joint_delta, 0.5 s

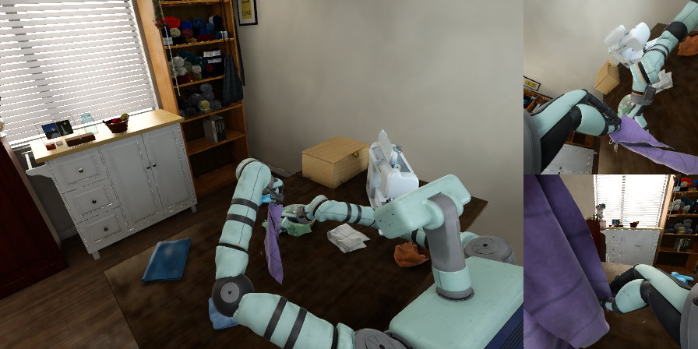R joints 93 30 -45 85 65 -65 98, 677 108 162, 3 72 -69, 99 5 10, 0, tips 13 34 104, 18 45 104, 4 43 103. L joints 116 64 -47 84 132 -94 18, 619 124 336, 16 -8 -98, -47 87 -14, 0, tips 12 -36 104, 18 -42 105, 2 -39 106. Torso joints 76. Base. Camera -24 540 845, 76 -44 -47, -54 -84 -8

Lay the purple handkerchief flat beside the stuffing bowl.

R504575501566560434472501t500503499i500497499m500499500 L488511500516485519519500t501494498i499505498m501504498 B500500500
